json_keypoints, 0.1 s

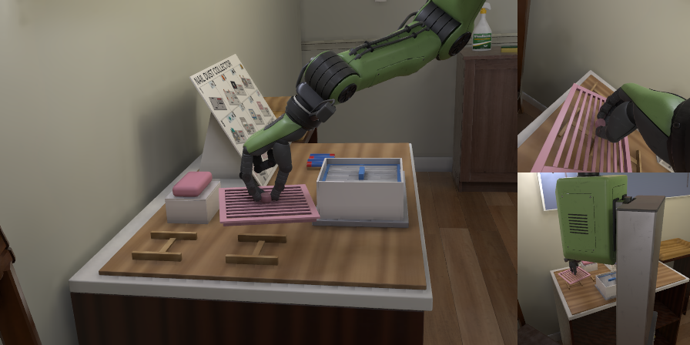R 392 -423 899, 2 -5 -100, 73 -68 5, 11, tips 15 33 124, 24 61 125, 6 58 125, -10 43 56. Base. Camera 920 392 1238, -51 -81 -30, -83 55 -6
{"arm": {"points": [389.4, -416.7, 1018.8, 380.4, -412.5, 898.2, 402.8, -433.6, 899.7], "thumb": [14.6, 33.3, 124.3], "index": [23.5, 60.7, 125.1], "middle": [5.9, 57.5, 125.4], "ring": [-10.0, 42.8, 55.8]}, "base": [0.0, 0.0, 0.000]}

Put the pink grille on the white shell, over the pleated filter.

{"arm": {"points": [349.3, -384.6, 1033.7, 343.0, -382.5, 913.5, 358.5, -395.0, 914.1], "thumb": [15.0, 44.1, 121.3], "index": [22.6, 55.1, 123.4], "middle": [5.8, 52.7, 123.4], "ring": [-9.9, 42.9, 55.7]}}
